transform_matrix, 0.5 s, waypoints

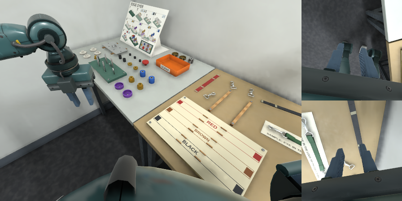R 354 -674 143, 0 0 -100, 70 -72 0, 32. L 434 153 142, 0 0 -100, 0 -100 0, 32. Base. Camera 110 -14 445, 69 -12 -71, -16 -99 0
right matrix: 0.716 0.698 -0.003 0.354 0.698 -0.716 -0.005 -0.674 -0.006 0.001 -1.000 0.143; gripper: 0.032
left matrix: 1.000 0.001 0.002 0.434 0.001 -1.000 0.000 0.153 0.002 0.000 -1.000 0.142; gripper: 0.032
base: 0.000 0.000 0.000

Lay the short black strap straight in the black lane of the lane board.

right matrix: 0.716 0.698 -0.001 0.354 0.698 -0.716 -0.005 -0.674 -0.004 0.003 -1.000 0.144
base: 0.001 -0.005 0.021
